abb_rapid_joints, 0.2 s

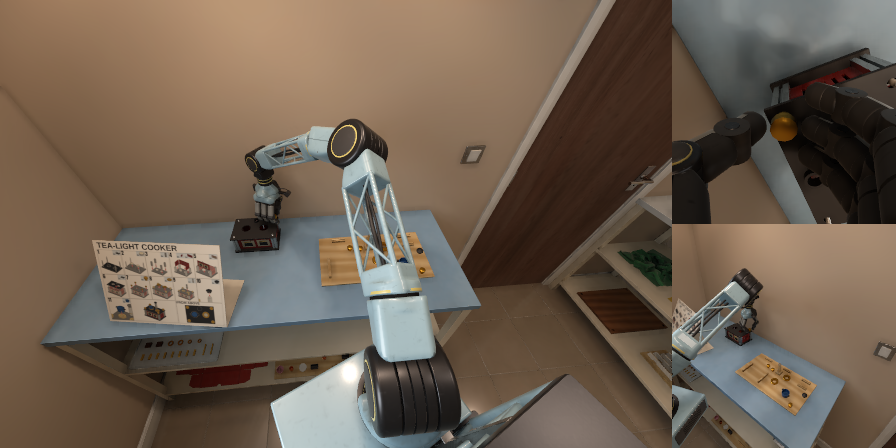R joints 23 62 46 73 -46 64 -105, 882 25 994, 0 -1 -100, -68 73 0, 29, tips 0 -27 176, 30 25 178, 0 25 178, -30 25 178. Torso joints 602. Base. Camera 13 165 1757, 63 -33 -70, -46 -89 0
MoveAbsJ [22.6,61.9,46.1,73.1,-45.6,63.6,-105.1], vmax, fine, tool0;
g_MoveTo 29.4;
Set_thumb [0.0,-27.4,175.7];
Set_index [30.3,25.4,177.8];
Set_middle [0.0,25.4,178.0];
Set_ring [-30.3,25.2,177.9];
Set_torso [602.5];
Set_base [0.0,0.0,0.0];

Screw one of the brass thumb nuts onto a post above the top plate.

MoveAbsJ [23.8,63.7,49.6,72.5,-48.8,65.6,-126.4], vmax, fine, tool0;
g_MoveTo 29.6;
Set_thumb [0.0,-27.7,175.3];
Set_index [30.3,25.5,177.8];
Set_middle [0.0,25.5,178.0];
Set_ring [-30.3,25.4,177.6];
Set_base [0.1,0.0,0.0];
